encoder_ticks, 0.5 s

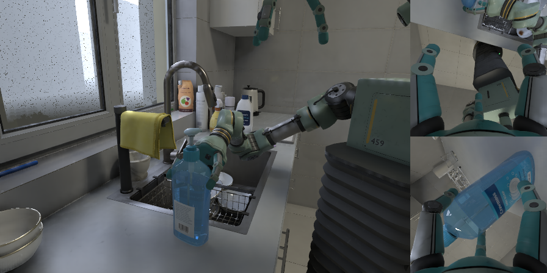R joints 43 37 -30 114 71 -72 -90, 614 -138 358, 71 55 -44, -70 56 -44, 116, tips 0 -52 153, 71 41 147, -51 40 151. L joints 142 -15 -117 30 -96 154 -109, 449 -68 686, 0 0 -100, 0 -100 0, 142, tips 0 82 147, 71 -41 147, -71 -41 147. Torso joints 325. Camera 799 368 635, -38 -88 -28, -92 39 2
2538,2468,1703,3343,2856,1225,1029,116,0,-52,153,71,41,147,-51,40,151,3661,1878,713,2387,957,3803,803,142,0,82,147,71,-41,147,-71,-41,147,325

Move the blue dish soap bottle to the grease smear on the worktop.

2536,2468,1703,3340,2856,1227,1028,142,0,-109,127,95,55,128,-96,55,128,3661,1878,713,2387,957,3803,802,142,0,82,147,71,-41,147,-71,-41,147,325
